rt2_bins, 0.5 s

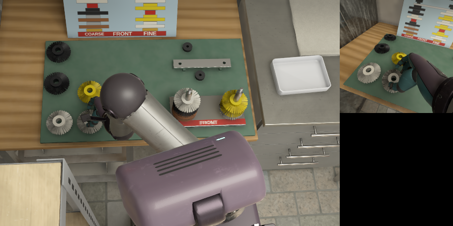R 433 335 74, 5 49 -87, 99 -10 0, 33, tips 15 14 124, 15 79 126, 7 44 74, -10 41 66, -22 38 59. Base. Camera -134 249 1411, 37 -13 -92, -15 -99 8

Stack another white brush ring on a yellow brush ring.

0 127 129 105 129 127 128 167 128 128 128 128 128 128 128 128 128 128 128 128 128 128 128 128 128 128
